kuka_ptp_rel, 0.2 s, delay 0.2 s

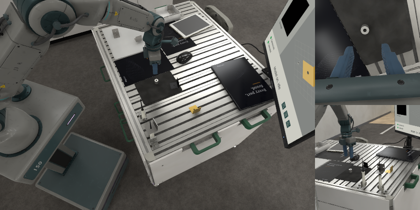R joints -43 49 19 81 -18 54 40, 402 495 124, 0 -1 -100, 46 -89 1, 45. Torso joints 554. Camera 633 -35 723, -20 48 -85, 94 35 -2

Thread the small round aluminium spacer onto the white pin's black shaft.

PTP_REL {A1 -0.57, A2 0.45, A3 -0.38, A4 -0.29, A5 -0.36, A6 0.05, A7 0.25}
